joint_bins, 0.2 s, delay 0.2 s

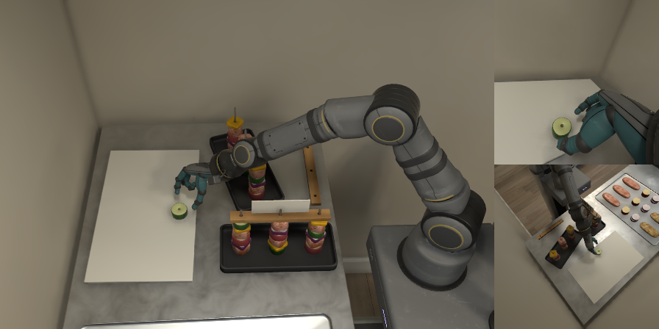R joints 31 32 11 100 32 4 2, 598 -168 61, 37 34 -87, 68 -74 0, 32, tips 13 8 104, 13 70 105, 6 37 62. Torso joints 532. Base. Camera 492 614 1055, -3 -66 -75, -100 3 1

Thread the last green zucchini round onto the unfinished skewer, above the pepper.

131 135 132 126 127 123 127 99 128 128 128 128 128 128 128 128 128 128 128 128 128
